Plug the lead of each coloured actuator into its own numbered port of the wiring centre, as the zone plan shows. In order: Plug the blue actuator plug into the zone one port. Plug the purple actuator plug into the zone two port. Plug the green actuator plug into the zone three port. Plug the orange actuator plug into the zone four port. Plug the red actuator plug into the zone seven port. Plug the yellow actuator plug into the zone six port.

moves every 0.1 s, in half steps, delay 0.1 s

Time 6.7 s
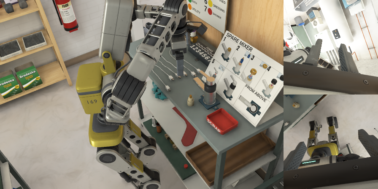C544 R515660458500600500506500400110e476635405 L530710553504531405582445485036e459691623

L500590558474456539500
L500596558482456540500
L502600560492456541500
L500600558506458542500
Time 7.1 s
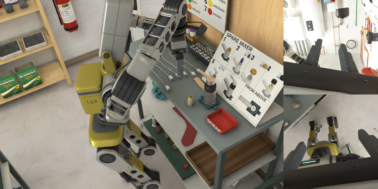C544 R515660458500600500506500400110e476635405 L530732567531516406593475527036e444700625

L495596553518464542500
L492582541524474538500
L491564533525482530500
L492546523522490522500
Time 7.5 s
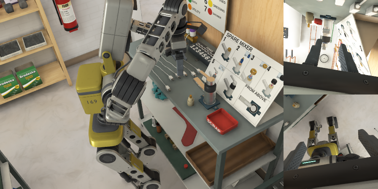C544 R515660458500600500506500400110e476635405 L529749576544535418589495546036e439701624

L493530515516494517500
L497514506509498509500
hold
hold
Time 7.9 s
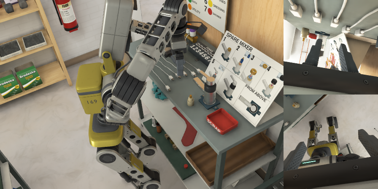C544 R515660458500600500506500400110e476635405 L528756580544550425586500550036e438701624

L511532485500504500500
L519562472500506500489
L520562474
L511542485
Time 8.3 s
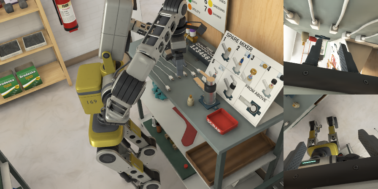C544 R515660458500600500506500400110e476635405 L530763577542550424588500548027e444700625

L503530492
L501526494
L502518498
hold
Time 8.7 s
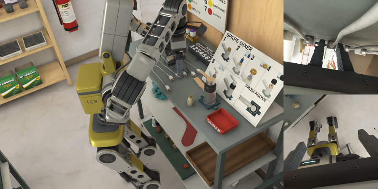C544 R515660458500600500506500400110e476635405 L531770575541550424588500548025e451700624

hold
hold
L502504500
L502498498
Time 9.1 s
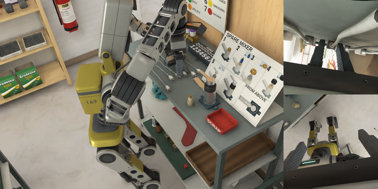C544 R514660458500600500506500400110e476635405 L531770575542549424588500548025e451700624

L502496498
hold
hold
L500500502
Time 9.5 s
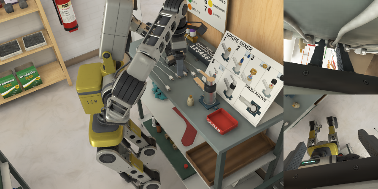C544 R515660458500600500506500400110e476635405 L532769574541550424588500548025e451700624

L500500502500500500475
L500500500
hold
hold
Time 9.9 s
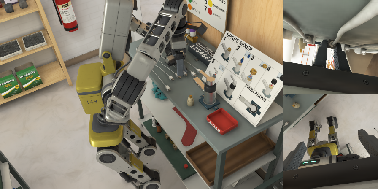C544 R515660458500600500506500400110e476635405 L532769574541550424588500548015e451700624

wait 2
L505476510504500502500
L510452521511500505500
L518442538525502514500
L525446554540502522500
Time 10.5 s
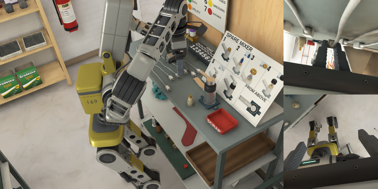C544 R515660458500600500506500400110e476635405 L533764577541553426588500548015e448700625

L533452567551500527500
L534460575557500530500
L536466579561500532500
L538468583561500532500
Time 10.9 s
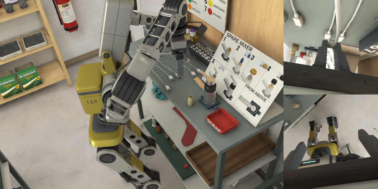C544 R515660458500600500506500400110e476635405 L539754590527581449588500547014e453697624

L541472584559500532500
L541476586559500532500
L541482584561502532500
L539488585561502532500
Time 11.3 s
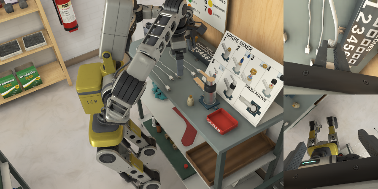C544 R515660458500600500506500400110e476635405 L548747610503600495588500547014e477687617

L538496583559502532500
L536504579557502530500
L533516573547502524500
L531526565532502517500
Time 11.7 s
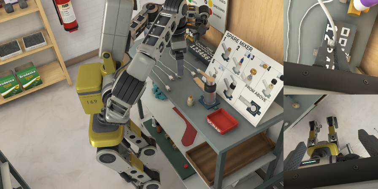C544 R515660458500600500506500400110e476635405 L555746626484594531588500547014e492685608

L520534544515502509500
L510536521506502503500
L503524508
L502510502
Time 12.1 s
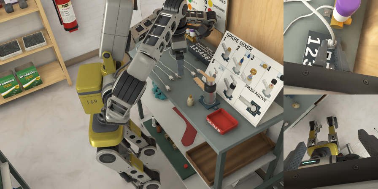C544 R515660458500600500506500400110e476635405 L560753636477586545589500546014e502692599

hold
L500502500
hold
L498504498
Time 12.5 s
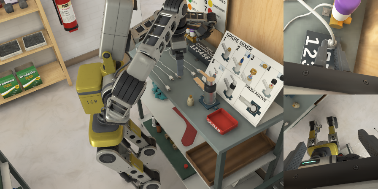C544 R515660458500600500506500400110e476635405 L560753636477586545589500546014e503692599

L498508496
L498510498
L500512498
L500512500
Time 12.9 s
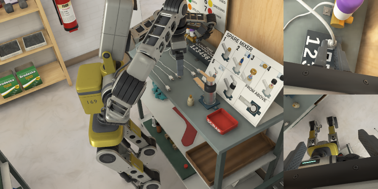C544 R515660458500600500506500400110e476635405 L559755635477586545589500546014e502692599

L500512500
L500512500
L500512498
L502512498
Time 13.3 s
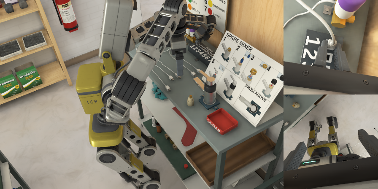C544 R515660458500600500506500400110e476635405 L559757635477586545589500546014e503693599

hold
hold
hold
L502512500
L502518500
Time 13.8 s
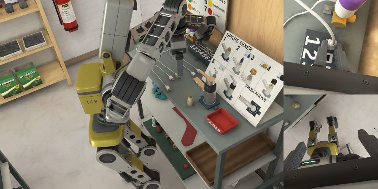C544 R515660458500600500506500400110e476635405 L559758635477586545589500546014e503694599

L502524502
L502530500
hold
hold
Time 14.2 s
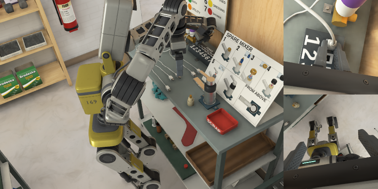C544 R514660457500600500506500400110e476635405 L559760635476586546589500546014e504695598

hold
L502510502
L502500502
hold
L502498500498500498513
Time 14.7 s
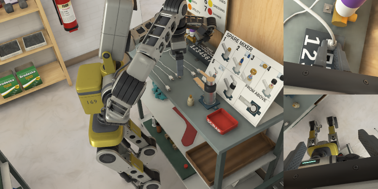C544 R515660458500600500506500400110e476635405 L559760635476586545589500546014e503695598

hold
hold
hold
L502496500
L507476489
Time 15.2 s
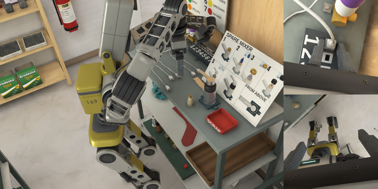C544 R515660458500600500506500400110e476635405 L559759635477586545589500546027e503695599

L512450475498500498500
L511432453489500495500
L508430435477500488500
L499454430460500478500
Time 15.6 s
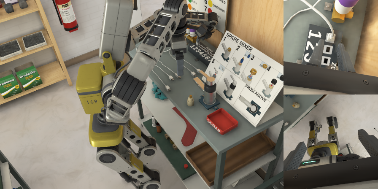C544 R515660458500600500506500400110e476635405 L561750630478588542589500546027e503690599

L491484431445498471500
L485506433437498468500
L485514429436498466508
L483520427436498466500
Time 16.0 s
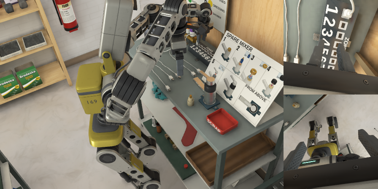C544 R515660458500600500506500400110e476635405 L560745615497600508588499547027e490687610

L481524428436500466500
L479528430436500466500
L479530430437498468500
L481532434437498468500
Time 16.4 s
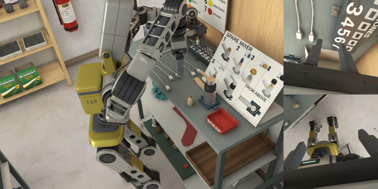C544 R515660458500600500506500400110e476635405 L556749600521591463588499547035e473694620

L484534439439498468500
L485536449449498473500
L488536457460498480500
L493536467475498486500
